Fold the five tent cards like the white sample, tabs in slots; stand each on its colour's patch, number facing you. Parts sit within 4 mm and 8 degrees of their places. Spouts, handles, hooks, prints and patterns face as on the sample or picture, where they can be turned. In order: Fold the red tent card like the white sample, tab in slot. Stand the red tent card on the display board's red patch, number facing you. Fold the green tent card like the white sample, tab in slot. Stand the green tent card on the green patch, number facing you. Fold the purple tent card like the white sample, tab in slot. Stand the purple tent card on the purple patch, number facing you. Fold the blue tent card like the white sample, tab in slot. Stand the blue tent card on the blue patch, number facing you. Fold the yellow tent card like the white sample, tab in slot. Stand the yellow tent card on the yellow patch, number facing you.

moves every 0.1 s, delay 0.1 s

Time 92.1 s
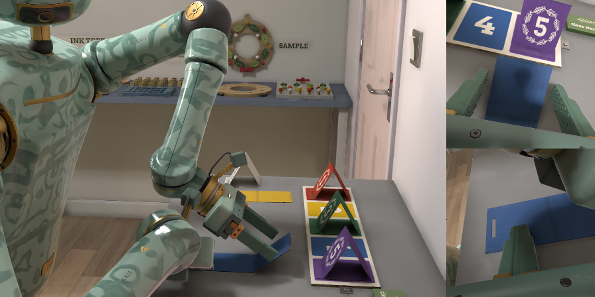C517 R486625491508556582600499491000e443605385 L524618493580560492490500400077e493526536

L508507500503500523500
L507507501503500524500
L507503501502500525500
L508498500502499526500
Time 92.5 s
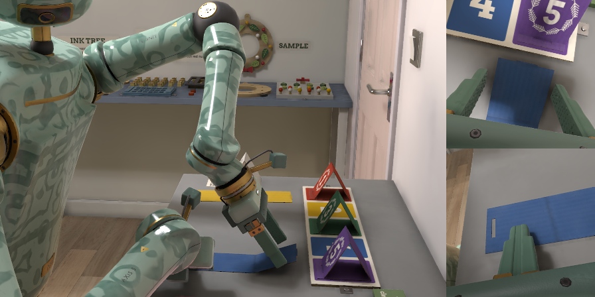C517 R486625491508556582600499491000e443605385 L527622493551586497491502400079e497528549

L511490499502497527500
L511483499501494526460
L508485498498485521460
L506491499498475513460
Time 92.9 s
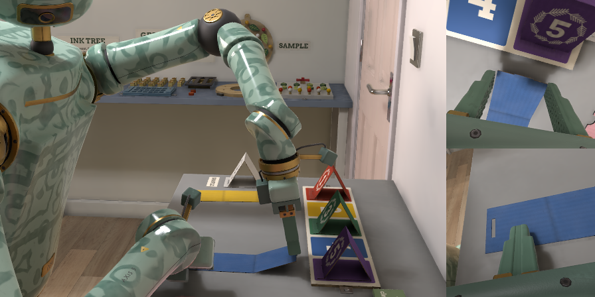C517 R486625491508556582600499491000e443605385 L532617493519598500496501400062e499532553

L505496500499467507468
L505498499498463504500
L505500499498463503500
L505501500499462503500
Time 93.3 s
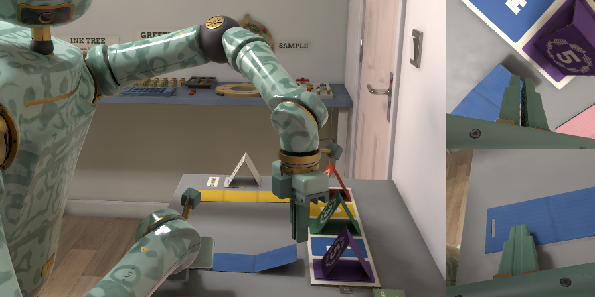C517 R486625491508556582600499491000e443605385 L535615492503600501548499413005e500535551

L506502500499462502500e500502494
L506503499499462501500
L506505499500462500500
L506508500500464500500
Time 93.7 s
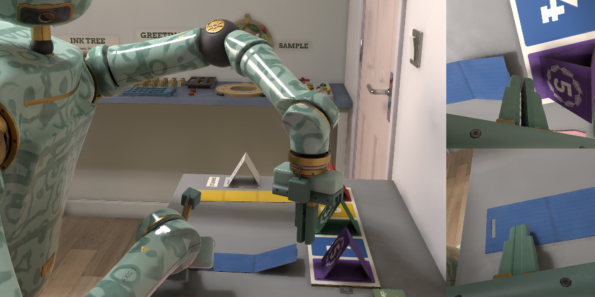C517 R486625491508556582600499491000e443605385 L537616492500600500589500454005e500537549

L505507500500472500500
L504504500500482500500
L502502500500491500500
hold
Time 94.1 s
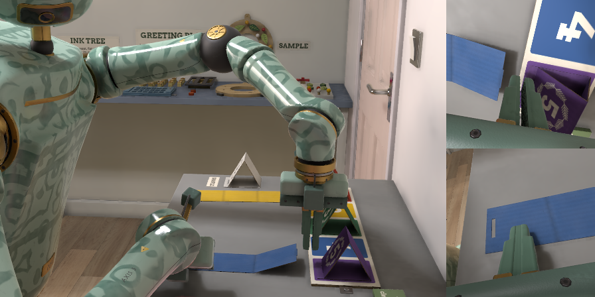C517 R486625491508556582600499491000e443605385 L539619492500600500599500490005e501539547

hold
hold
L498507500
L495514500
L493513500
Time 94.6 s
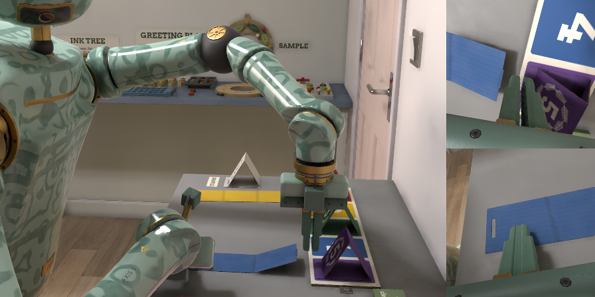C517 R486625491508556582600499491000e443605385 L539620492500600500600500491005e501540547

L493506500
L491493501
L488482501500500499500
L481477502
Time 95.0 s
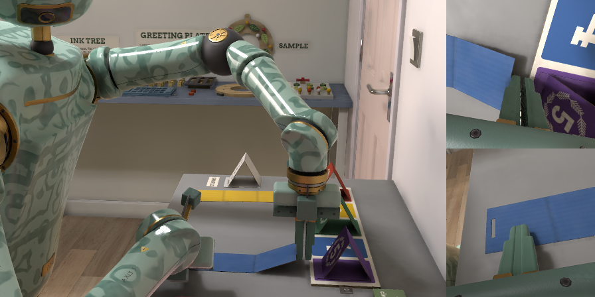C517 R486625491508556582600499491000e443605385 L537623492500600500600500490004e501540548

L476476502
L473475503
L474473503
L473473503
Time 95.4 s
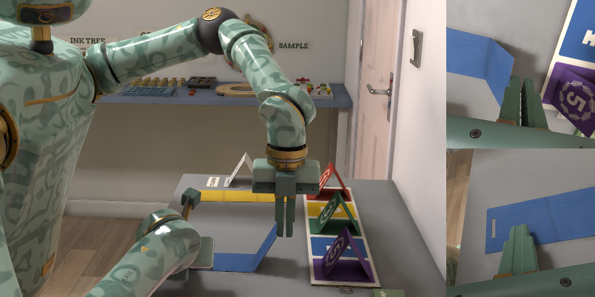C517 R486625491508556582600499491000e443605385 L526611493501600500600499490004e499530553

L470475503500500501538
L468478503
L466481503500500500540
L464490504500500500530
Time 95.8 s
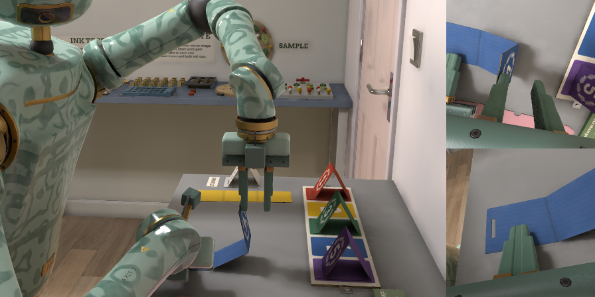C517 R486625491508556582600499491000e443605385 L513600494501600500600499490042e495520559

L462502504500500501530
L464513503
L468521503e501502495
L475525502
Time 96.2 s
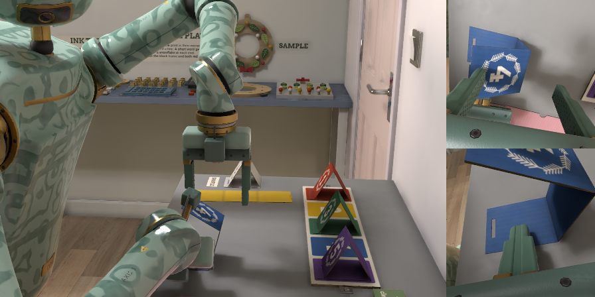C517 R486625491508556582600499491000e443605385 L497600496501600500600499491083e493517561

L481527502
L487524502
L490520501
L494517500
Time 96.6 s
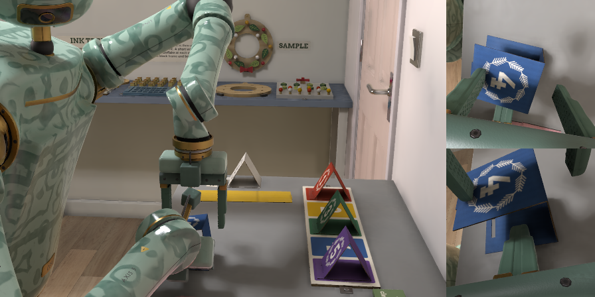C517 R486625491508556582600499491000e443605385 L488612497500600500600500491083e495520558

Re500500501 L498515500500501500464e510521502
L500511500e513529509
L501508500e510525508
L501505500e505513504
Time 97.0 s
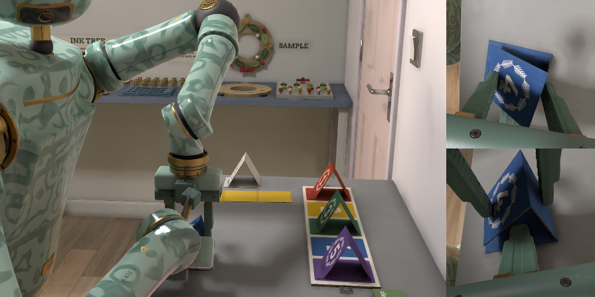C517 R486625491508556582600499491000e443605385 L486618497500600500599500490047e498529558

hold
hold
hold
hold
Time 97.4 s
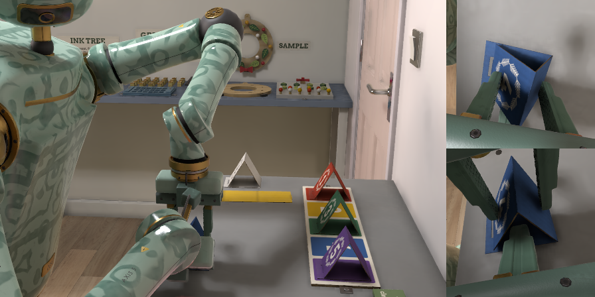C517 R486625491508556582600499491000e443605385 L487620497500600500599500490047e500532559

hold
L498500500500499500500e502506502
L497500500e504513505
L498502500e503510503
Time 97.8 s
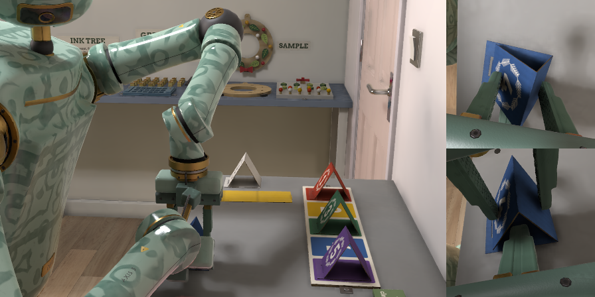C517 R486625491508556582600499491000e443605385 L486619497500600500600500490047e500533559

L499503500e502506502
L500503500e502506502
L500503500
hold
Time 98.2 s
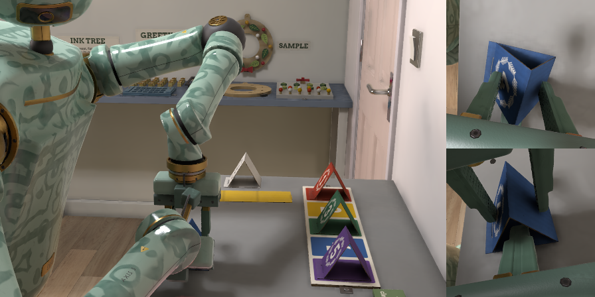C517 R486625491508556582600499491000e443605385 L486620497500600500600500490047e501537560

hold
L500501500500500500512
L500499500500500500540
R500503500 L500495500500502500540
